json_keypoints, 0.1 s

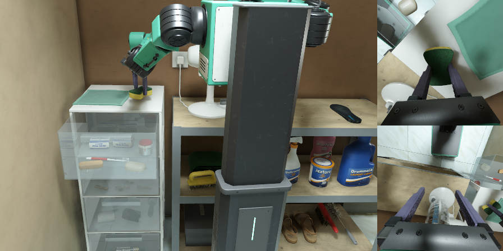R 388 -49 1125, 0 0 -100, 0 100 0, 80. L 564 311 929, 4 -3 -100, 63 78 0, 40. Camera -829 289 1350, 91 -13 -39, -13 -99 3
{"right": {"points": [388.9, -48.9, 1244.9, 388.5, -98.9, 1124.9, 388.5, 1.1, 1124.9]}, "left": {"points": [558.9, 313.9, 1048.4, 582.5, 333.7, 928.7, 544.9, 287.5, 928.4]}}

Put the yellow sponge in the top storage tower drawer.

{"right": {"points": [387.6, -48.7, 1245.2, 387.5, -98.7, 1125.2, 387.5, 1.3, 1125.2]}, "left": {"points": [514.5, 311.9, 1058.0, 540.8, 326.3, 938.3, 495.7, 291.3, 937.8]}}
